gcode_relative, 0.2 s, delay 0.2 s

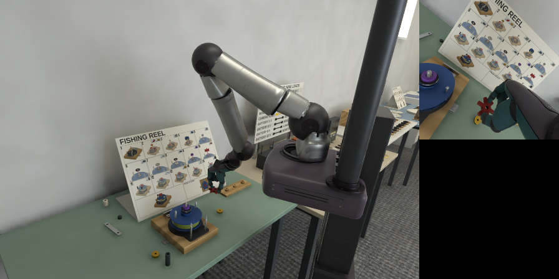R 375 -87 138, 0 0 -100, 91 -41 0, 13, tips 15 28 124, 15 66 125, 7 45 63, -10 43 55, -22 42 51. Base. Camera 17 857 732, 36 -86 -35, -91 -41 6

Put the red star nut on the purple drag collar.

G91 G1 X15.4 Y36.3 Z9.6 A-0.2 B0.0 C8.2 S0.5
